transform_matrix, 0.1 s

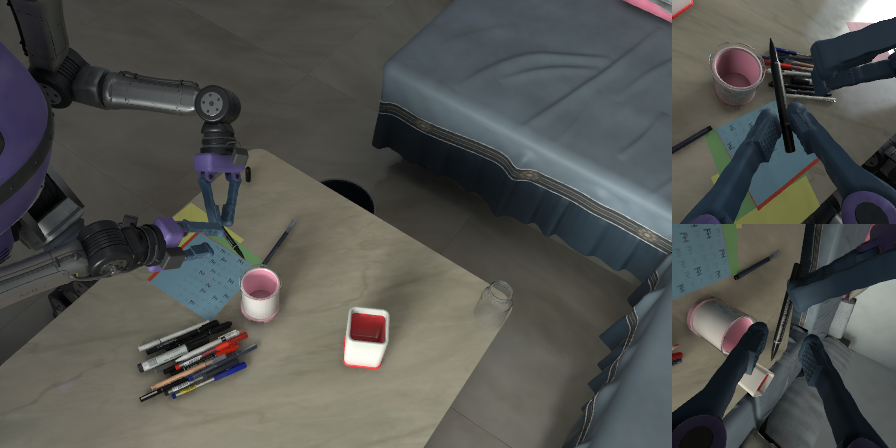R 407 222 193, 25 81 -53, 17 51 85, 32. L 382 280 174, 49 -57 -66, -26 -82 52, 8. Camera 945 -284 1194, -30 53 -79, 81 58 8
right matrix: -0.954 0.165 0.250 0.407 0.300 0.507 0.808 0.222 0.007 0.846 -0.533 0.193; gripper: 0.032
left matrix: 0.834 -0.257 0.489 0.382 0.084 -0.815 -0.573 0.280 0.546 0.519 -0.658 0.174; gripper: 0.008

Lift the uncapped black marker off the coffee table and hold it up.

right matrix: -0.949 0.168 0.268 0.408 0.317 0.508 0.801 0.225 -0.002 0.845 -0.535 0.189; gripper: 0.027
left matrix: 0.833 -0.257 0.489 0.382 0.085 -0.815 -0.573 0.281 0.546 0.519 -0.658 0.174; gripper: 0.000
